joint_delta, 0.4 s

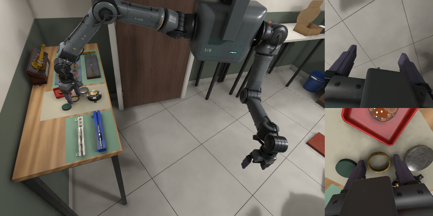R joints -48 119 -52 73 16 36 -138, 193 -791 864, 0 1 -100, -97 26 0, 62. L joints 14 -1 -5 87 2 -101 4, 510 207 770, 0 0 -100, 0 -100 0, 94. Torso joints 417. Camera 926 -332 1566, -70 5 -71, -1 100 9

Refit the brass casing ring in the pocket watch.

R500500500500500500500476
